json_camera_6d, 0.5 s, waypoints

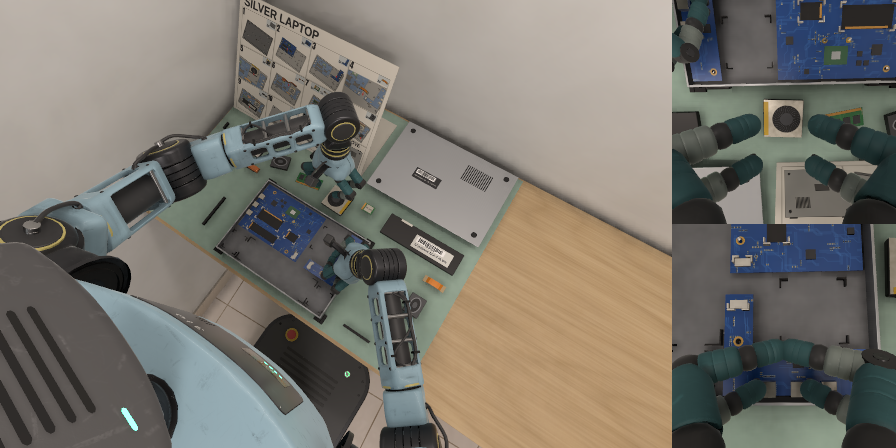R 1 88 912, -38 5 92, 56 -79 27, 0, tips 19 -6 108, 19 5 108, -19 21 109, -19 -22 109. L -11 -82 888, -7 49 87, -81 -53 23, 31, tips 19 24 109, 19 -24 109, -19 -24 109, -19 24 109. Base. Camera 916, -5 -33 -94
{"right": {"position": [0.001, 0.088, 0.912], "rotation": [-0.738, -0.618, -0.273, 0.558, -0.785, 0.268], "gripper": 0.000, "thumb": [0.019, -0.006, 0.108], "index": [0.019, 0.005, 0.108], "middle": [-0.019, 0.021, 0.109], "ring": [-0.019, -0.022, 0.109]}, "left": {"position": [-0.011, -0.082, 0.888], "rotation": [-0.580, 0.690, -0.434, -0.812, -0.535, 0.234], "gripper": 0.031, "thumb": [0.019, 0.024, 0.109], "index": [0.019, -0.024, 0.109], "middle": [-0.019, -0.024, 0.109], "ring": [-0.019, 0.024, 0.109]}, "base": [0.000, 0.000, 0.000]}

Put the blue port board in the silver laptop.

{"right": {"position": [0.002, 0.090, 0.919], "rotation": [-0.737, -0.617, -0.277, 0.558, -0.786, 0.265], "gripper": 0.000, "thumb": [0.019, 0.000, 0.104], "index": [0.019, -0.005, 0.100], "middle": [-0.019, 0.008, 0.101], "ring": [-0.019, -0.009, 0.101]}, "left": {"position": [-0.011, -0.082, 0.888], "rotation": [-0.579, 0.690, -0.434, -0.812, -0.535, 0.233], "gripper": 0.031, "thumb": [0.019, 0.024, 0.109], "index": [0.019, -0.023, 0.109], "middle": [-0.019, -0.025, 0.109], "ring": [-0.019, 0.025, 0.109]}, "base": [0.000, 0.000, 0.000]}
